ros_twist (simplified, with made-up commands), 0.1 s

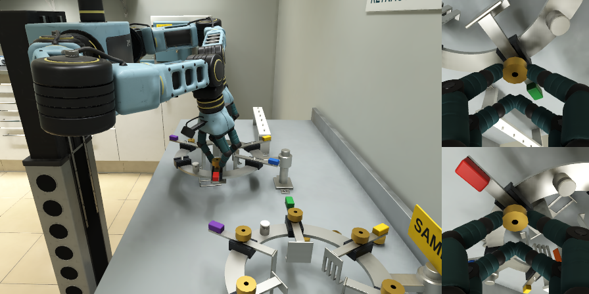R 390 -168 134, 16 17 -97, -73 68 0, 18, tips 19 -17 130, 19 17 130, -19 4 126, -19 -5 126. L 389 54 134, 14 21 -97, -85 53 -1, 18, tips 19 16 129, 19 -17 130, -19 -5 126, -19 4 126. Base. Camera 408 -861 452, -3 92 -39, 100 3 0

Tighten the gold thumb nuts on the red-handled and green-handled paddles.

right_twist: {linear: {x: 0.008, y: -0.026, z: 0.000}, angular: {x: -0.03, y: -0.01, z: -1.71}}
right_gripper: {position: 0.004}
right_thumb: {thumb_x: 0.000, thumb_y: -0.136, thumb_z: 0.065}
right_index: {index_x: 0.000, index_y: 0.200, index_z: 0.130}
right_middle: {middle_x: 0.000, middle_y: 0.135, middle_z: 0.095}
right_ring: {ring_x: 0.000, ring_y: -0.136, ring_z: 0.095}
left_twist: {linear: {x: 0.015, y: -0.030, z: 0.005}, angular: {x: -0.01, y: 0.00, z: -1.98}}
left_gripper: {position: 0.004}
left_thumb: {thumb_x: -0.001, thumb_y: 0.131, thumb_z: 0.061}
left_index: {index_x: 0.010, index_y: -0.200, index_z: 0.125}
left_middle: {middle_x: 0.000, middle_y: -0.140, middle_z: 0.095}
left_ring: {ring_x: 0.000, ring_y: 0.135, ring_z: 0.095}
cmd_vel: {linear: {x: 0.000, y: 0.000}, angular: {z: 0.00}}
